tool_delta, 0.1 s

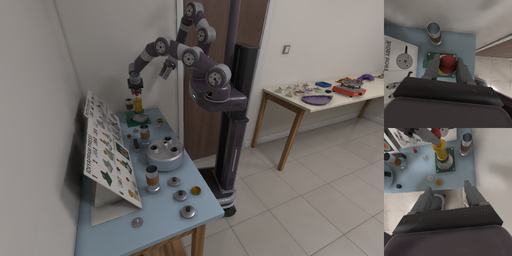R -205 373 1357, -48 83 -27, -47 1 88, 75. L -383 457 1239, -19 82 54, 95 1 31, 40. Base. Camera 690, 1 52 86, 100 -2 0

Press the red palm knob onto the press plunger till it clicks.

R500500500500500500500 L491501512499499500488 B500500500
